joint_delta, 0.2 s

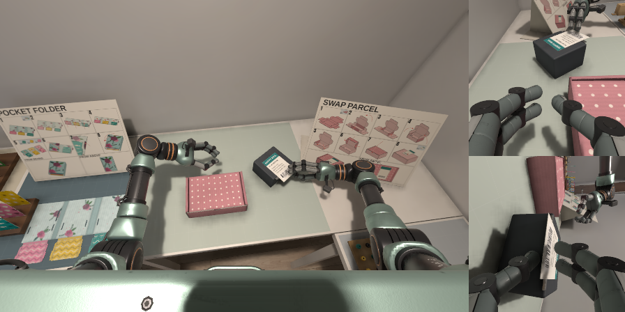R joints 18 23 49 98 -91 -112, 498 -225 878, 15 96 -24, 4 24 97, 17, tips 0 -17 145, 12 17 146, -12 17 146. L joints 12 5 84 64 -82 2, 533 74 927, 19 -84 -50, -98 -14 -14, 10, tips 0 14 146, 12 -13 146, -12 -13 147. Torso joints 796. Base. Head 0 56. Camera 124 -1 1545, 56 0 -83, 0 -100 0

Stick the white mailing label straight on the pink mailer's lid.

R498498505499502502492t500504500i500495500m500495500 Lt500501501i500500500m500500500 B500500500
